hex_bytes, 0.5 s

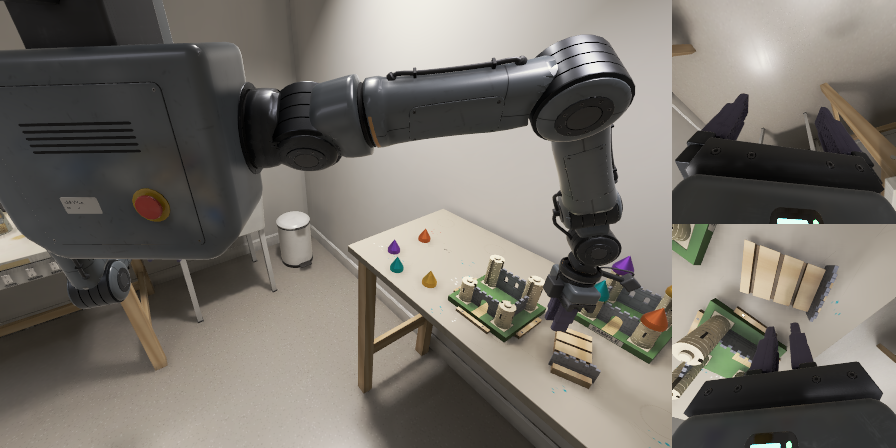R 474 559 498, -1 100 0, -13 0 -99, 20. L -618 639 892, 0 100 0, -100 0 5, 94. Base. Camera 1515, -2 51 86, 100 3 0

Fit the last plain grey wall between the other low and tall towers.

918A6E86E7FF800C5CC90800800800800800800000800800800
